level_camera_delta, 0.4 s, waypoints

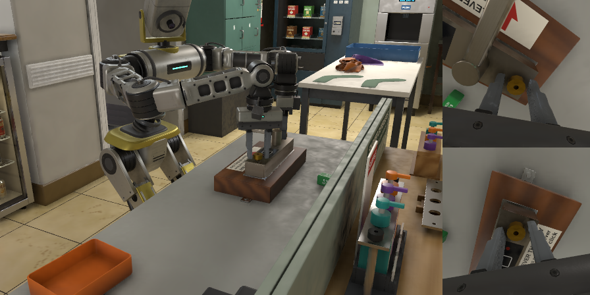R 97 388 1022, 0 100 0, -100 0 -9, 33. L 188 390 1199, 0 100 0, 15 0 99, 33. Base. Camera 493, 0 34 94, 100 0 0

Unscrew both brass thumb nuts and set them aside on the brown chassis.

R500500500500512500480 L500500500500512500480 B500500500
